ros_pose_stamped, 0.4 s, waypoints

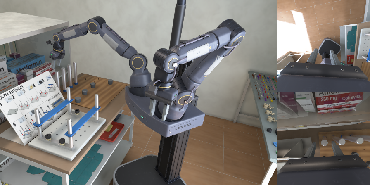R 458 -684 974, 16 -19 -97, -77 -64 0, 53. L 296 338 1139, 0 0 -100, 43 -90 0, 42. Base. Camera 765 898 1618, -48 -74 -47, -86 51 8
right_pose: {position: {x: 0.4577, y: -0.6838, z: 0.9740}, orientation: {x: 0.899, y: -0.421, z: 0.112, w: 0.052}}
right_gripper: {position: 0.0530}
left_pose: {position: {x: 0.2965, y: 0.3376, z: 1.1388}, orientation: {x: -0.975, y: -0.223, z: -0.001, w: 0.002}}
left_gripper: {position: 0.0418}
base: {forward: 0.0000, left: 0.0000, turn_left: 0.000}

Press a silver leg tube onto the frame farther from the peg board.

right_pose: {position: {x: 0.4534, y: -0.6811, z: 0.8981}, orientation: {x: 0.899, y: -0.421, z: 0.112, w: 0.052}}
left_pose: {position: {x: 0.2966, y: 0.3375, z: 1.1388}, orientation: {x: -0.975, y: -0.223, z: -0.001, w: 0.001}}
base: {forward: 0.0000, left: -0.0001, turn_left: 0.000}
